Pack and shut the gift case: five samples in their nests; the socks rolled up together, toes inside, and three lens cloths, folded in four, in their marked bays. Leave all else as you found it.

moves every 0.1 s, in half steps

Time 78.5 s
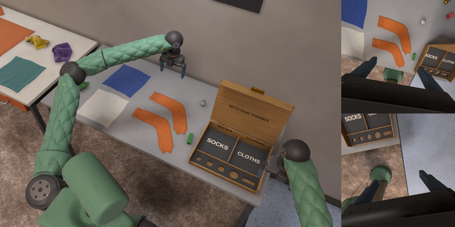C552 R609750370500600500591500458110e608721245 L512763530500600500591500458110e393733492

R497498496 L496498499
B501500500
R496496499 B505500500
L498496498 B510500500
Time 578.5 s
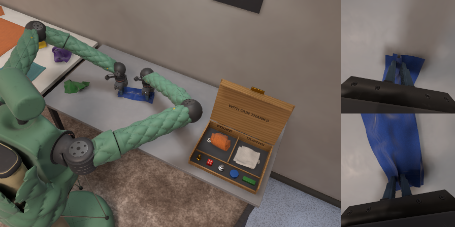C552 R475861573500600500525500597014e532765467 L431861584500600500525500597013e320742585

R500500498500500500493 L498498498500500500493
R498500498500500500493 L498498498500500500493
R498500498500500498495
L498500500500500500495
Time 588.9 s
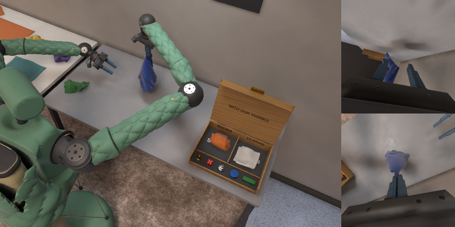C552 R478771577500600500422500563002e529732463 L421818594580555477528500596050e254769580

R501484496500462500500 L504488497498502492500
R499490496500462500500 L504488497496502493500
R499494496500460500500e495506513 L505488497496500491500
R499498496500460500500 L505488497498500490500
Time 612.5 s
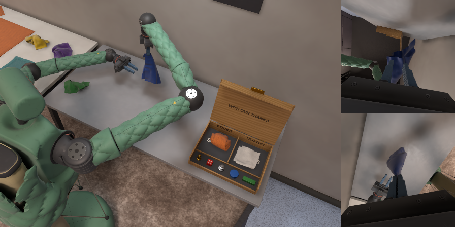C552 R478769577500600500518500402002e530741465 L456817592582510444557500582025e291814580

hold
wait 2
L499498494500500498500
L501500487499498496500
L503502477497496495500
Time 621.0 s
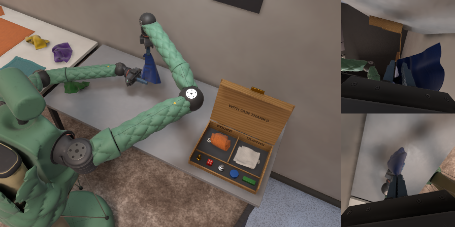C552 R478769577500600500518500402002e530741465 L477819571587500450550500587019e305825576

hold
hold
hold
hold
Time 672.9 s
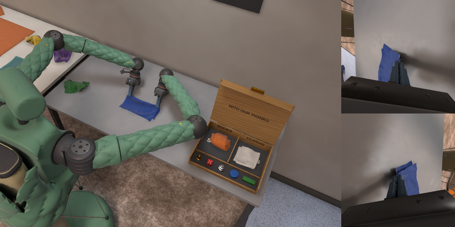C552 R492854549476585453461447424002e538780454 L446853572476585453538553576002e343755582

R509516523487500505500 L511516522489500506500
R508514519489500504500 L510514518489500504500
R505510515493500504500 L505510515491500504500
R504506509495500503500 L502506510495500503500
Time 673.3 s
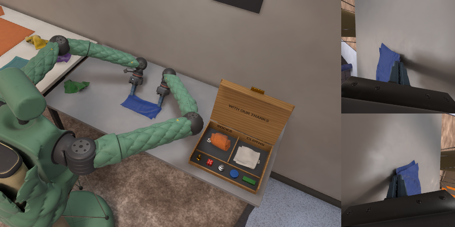C552 R495858553472580446464440429002e535783461 L448857576473580446536560571002e348762581

hold
L498498498
R498496498
hold
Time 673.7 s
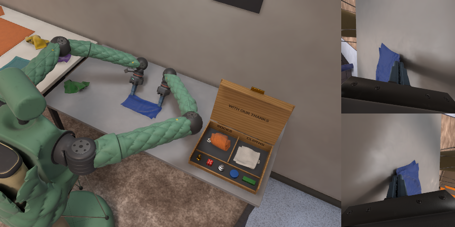C552 R495858554472579445464439430002e534783462 L448857577472579445536561571002e348763581

hold
R498498500500500500513 L498498500498500500513
hold
R498496498
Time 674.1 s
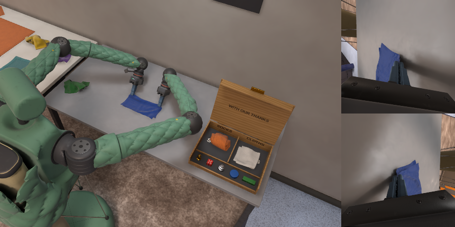C552 R495858554472579445464438430005e534783463 L448858577472578445536562570009e349764581

hold
R498496498500500500505 L498496498502500500505
R498496498
hold
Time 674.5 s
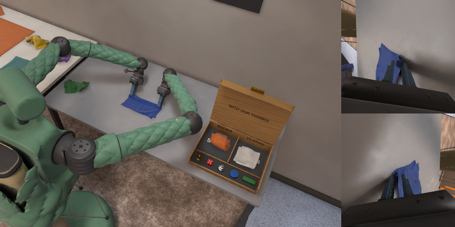C552 R495858554472579445464438430020e534783462 L449857577472579445536561570020e349763581

R500494502 L498494502
R502490508 L502492508
R505486513 L504488511
R505484515 L505484515
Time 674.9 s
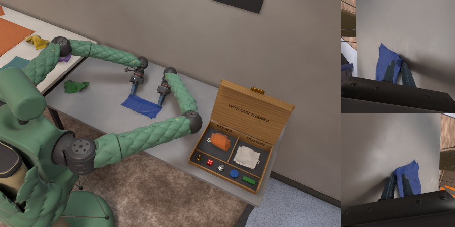C552 R496857555472579445464438430020e534783464 L449857578472579445536561570020e350763580

R508480521 L508480521e532508487
R509476525 L509478525
R512474528e478482543 L512474526
R512476526e477466546 L512474526
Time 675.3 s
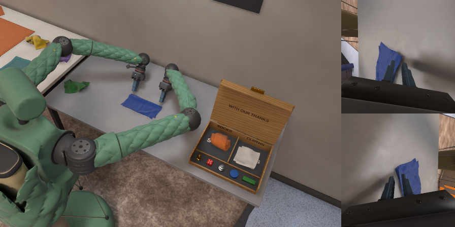C552 R498853560471579445464438430020e532780468 L452853584472579445535562570020e352762579

R508480519 L508482517
hold
hold
L498496498
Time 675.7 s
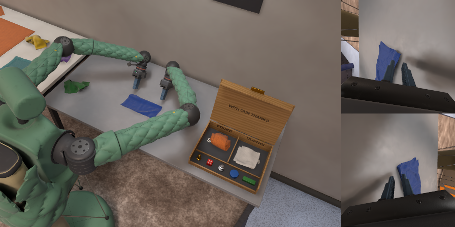C552 R499851563472579445464438430020e531776470 L453851586472579445536561570020e354761579

hold
R498496498
R495492497502498500500 L494492499
R493488497506494501500 L487486499502500498500
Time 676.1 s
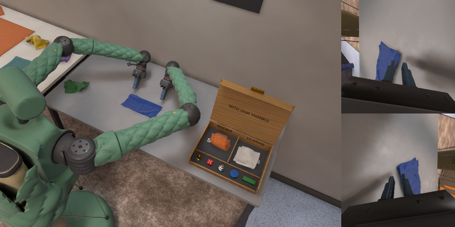C552 R499851563472579446465439429020e531776470 L453850586472579445536561570020e354761579

R491480496511488502503 L478476501505502495503
R484474493517482505500 L469466500509502494500
R478470490522480506506 L465462499511500494500
R471474490524476505500 L463464499511500496500
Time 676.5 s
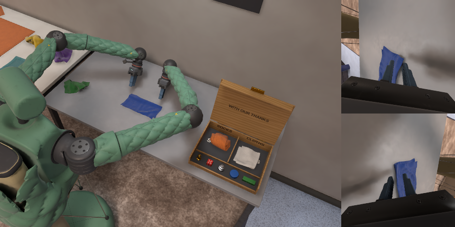C552 R496846561476585453477448418026e533774465 L447844586475583451539555574023e345754581

R469484490521472504504 L469472500509502496500
R476492493517470503500 L480482500
R481496496515468503503 L488490500502500498500
R479498496515468503500 L490492500502500498500
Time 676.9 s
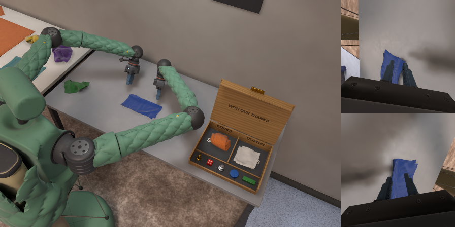C552 R491845560484590460498459409033e535773462 L443841586477586454540552576023e340749582

R476498495515468503503 L487490499
R474496493515468501500 L487490497504500499500
R472498492515468501504e496500509 L483488497504500499503
R470500492515468501500 L475486497505502497500
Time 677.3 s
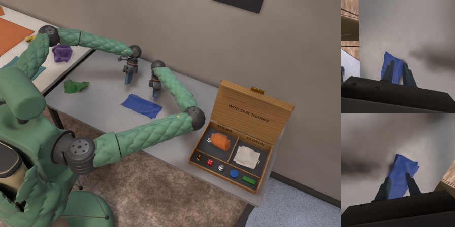C552 R487845559490594466517468407040e536772460 L441840586477587456540550577023e337747583

R472500494515468501503 L469484498505502495504
R470500494515468503500 L465484497505500497500
R470500494515468503504 L465486497505500497500
R472500494515468503500 L465486497505502497500
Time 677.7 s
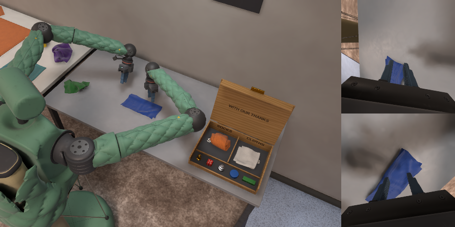C552 R481846558497597476542479412047e537772459 L434837586479589460543545578027e328743584

R471500496515468501503 L462488496505502497500e480494502
R471500496515468501500 L460488494505502497500e476490501
R471500496515468503504 L462488496505502497504
R473498495517468503500e500502500 L463486497505500497500
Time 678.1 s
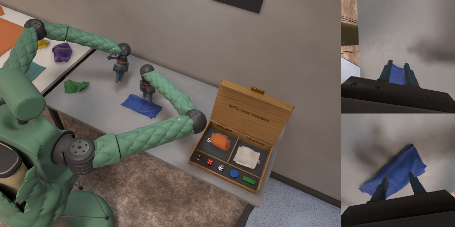C552 R475847557499599486562489422054e538773457 L426835585481591464545541579031e320738584

R474500495515468503503 L462490496505500495500
R477500497515468501500 L460488496505502495500e472498504
R477502497515470501503 L458486494505502497500e474490503
R477506497515470501500 L452488494505502497500e465488501
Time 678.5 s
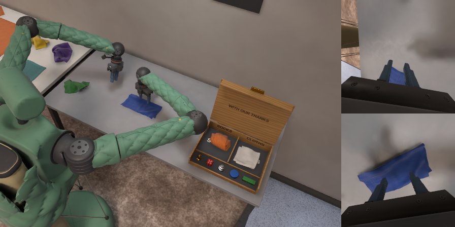C552 R471847557500600496576497435060e539772454 L419833584483593467546537580031e311735584

R478510494509476502500 L439486492507502494505
R480508494504484501500 L421476494511502492500
R483512495502490500500 L406474491514502491505
R485516497500490500500 L400476492514504491500
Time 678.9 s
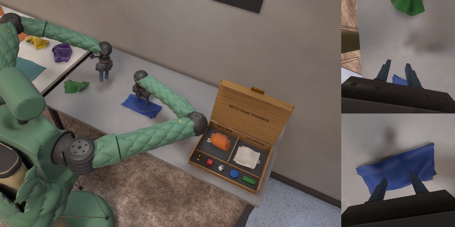C552 R467851556500600500585500447060e539774454 L402829582488596476550526583039e293730583

R489516496500490500500 L404480491513504493500e409484484
R495518497500490500500 L407488495513504493500e410490482
R497520496500492500500 L407494497511502494504e410498480
R496518499500494500500 L410502498509502494500e414508481
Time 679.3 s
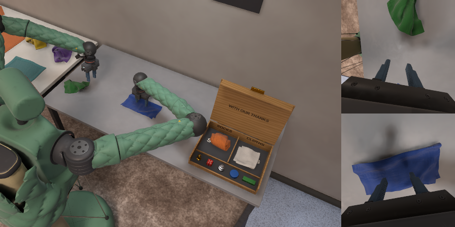C552 R466855555500600500588500453060e538776454 L382828582493599485553517583043e271726578

R496516499500496500500 L414502499509502496500
R498512498 L420504498507502496500
R500512498 L426504499507502496503e427534482
R500508498 L432502498507502496500
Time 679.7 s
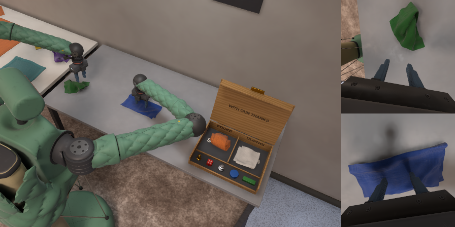C552 R466858555500600500589500454060e538777455 L368829582496599490554511583046e252729573

R500508498 L438502498507502496500e439538482
R500508498 L443502500505502497500e439546482
R500508498 L447504499506502499500e441550483
R500506498 L453502498506502499500e454532483
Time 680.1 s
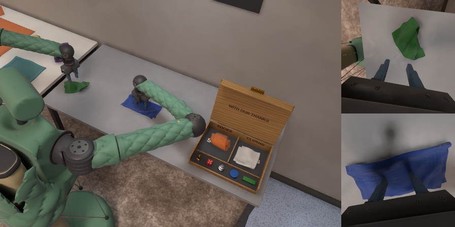C552 R465860555500600500589500454060e538778455 L354830582498600496556505583046e237738567

R502504498 L457500499506502499503e464518483
R502504498 L463500497504502497500e470512484
R502504498 L467500497504500497500
R500502498 L473498497504500499500
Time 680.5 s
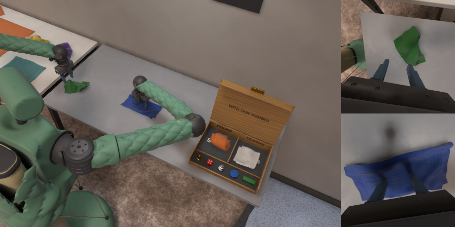C552 R466861555500600500589500454060e538779455 L347830582500600498557501582049e227741562

R500504498 L477500499
L484498499502502500500
L489498498
hold
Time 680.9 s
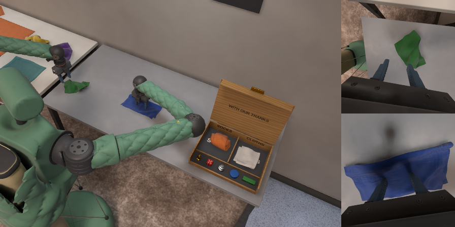C552 R466861556500600500589500454060e538779455 L343831582500600500557500582049e223742559

hold
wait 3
L504496497
hold
hold
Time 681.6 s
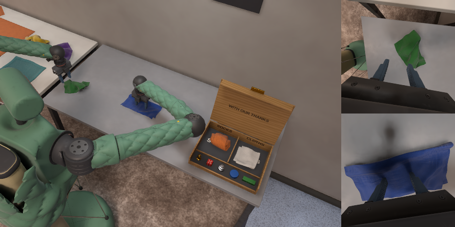C552 R466861556500600500589500454060e538779455 L344831582500600500557500582049e224742560

hold
R500506498500500500496
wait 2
R501506496
R501506496500500500496
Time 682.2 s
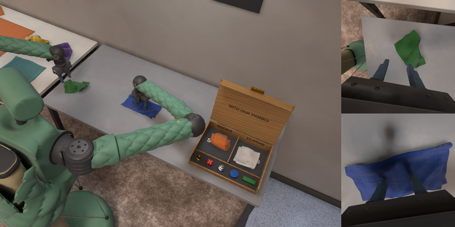C552 R465861556500600500589500454056e538779456 L344831582500600500557500582049e224742560

hold
R501506496500500500497
hold
R501506496500500500496
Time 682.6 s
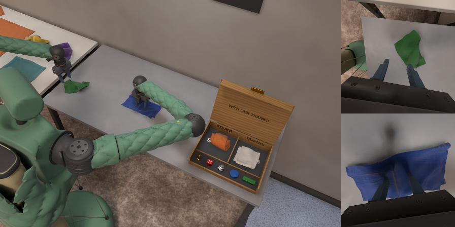C552 R466861556500600500589500454050e538779455 L344831582500600500557500582049e224742560

hold
R499506496500500500496
hold
R501506496500500500496
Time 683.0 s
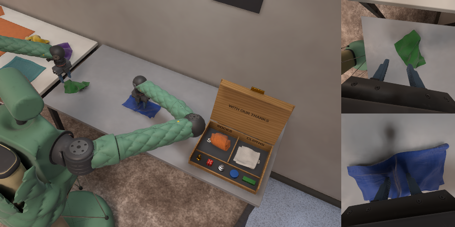C552 R466861556500600500589500454042e538779455 L344831582500600500557500582049e224742560

hold
R501506496498500500496
hold
R499506496500500500500
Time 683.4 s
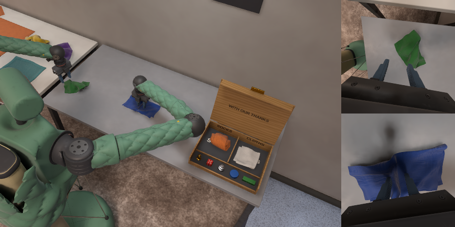C552 R466861556500600500589500454035e538779456 L344831582500600500557500582049e224742560

hold
hold
R501506496500500500497
hold
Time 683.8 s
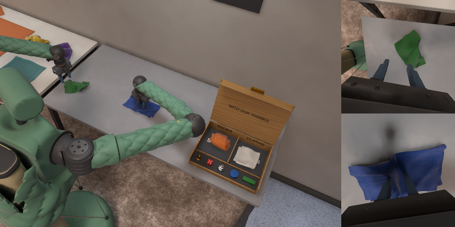C552 R466861556500600500589500454032e538779455 L344831582500600500557500582049e224742560

hold
hold
R501506496498500500496
hold
R499506496500500500500
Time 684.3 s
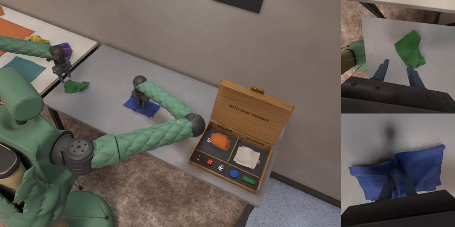C552 R466861556500600500589500454029e538779456 L344831582500600500557500582049e224742560

hold
R501506496500500500496
hold
hold
hold
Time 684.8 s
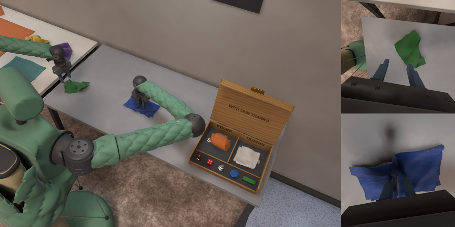C552 R466861556500600500589500454025e538779455 L344831582500600500557500582049e224742560

R501506496500500500496
hold
hold
hold
R499506496500500500495
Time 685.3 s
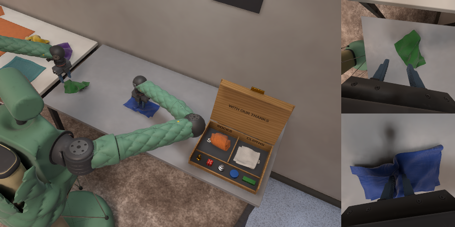C552 R466861556500600500589500454022e538779455 L344831582500600500557500582049e224742560

hold
hold
hold
R501506496498500500497
R501506496498500500497
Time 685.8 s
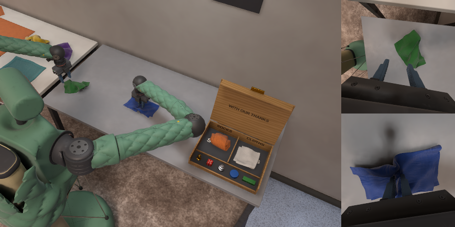C552 R466861556500600500589500454015e538779456 L344831582500600500557500582049e224742560

R499506496500500500497
hold
R501506496500500500494
R501506496500500500494
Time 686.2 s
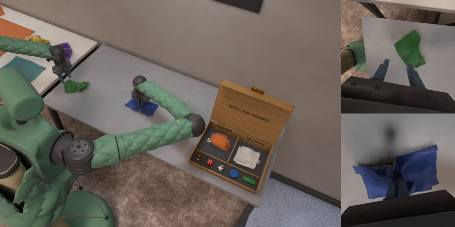C552 R465861556500600500589500454004e538779456 L344831582500600500557500582049e224742560

hold
hold
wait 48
R501498496
R501488496
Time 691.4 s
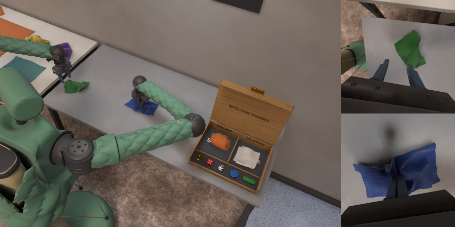C552 R466861556500600500589500454003e538779455 L344831582500600500557500582049e224742560

R502472498
R500458498500500500495
R500450498
R500446498
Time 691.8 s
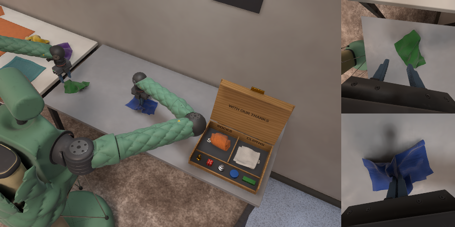C552 R466853556500600500589500454002e538776455 L344831582500600500557500582049e223742560

R500446498
R500448498
R502448498
R502448498
